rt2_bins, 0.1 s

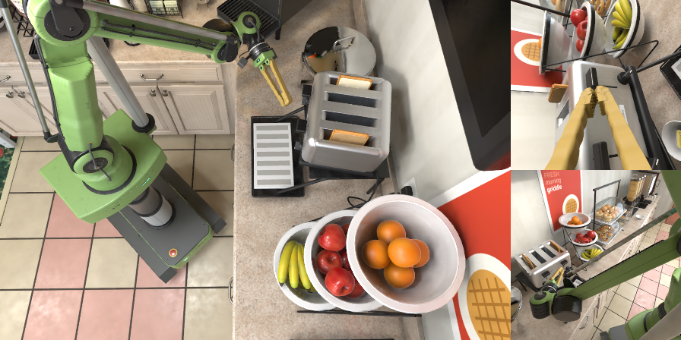R 411 540 1281, 90 -25 -35, -41 -31 -85, 0. Camera 757 53 2175, -26 26 -93, 71 70 0

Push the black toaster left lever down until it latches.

0 127 140 137 127 128 131 255
